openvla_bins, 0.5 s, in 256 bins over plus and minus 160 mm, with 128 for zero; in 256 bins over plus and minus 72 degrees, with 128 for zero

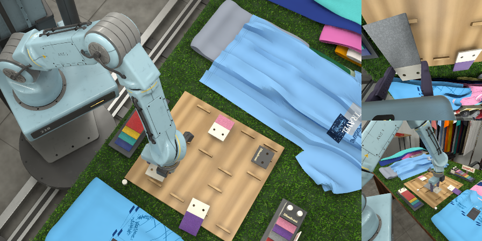R -37 145 1385, -2 40 92, 90 41 -16, 57. Base. Camera 2179, 2 -39 -92

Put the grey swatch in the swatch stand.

121 79 135 130 95 51 168 128 128 128
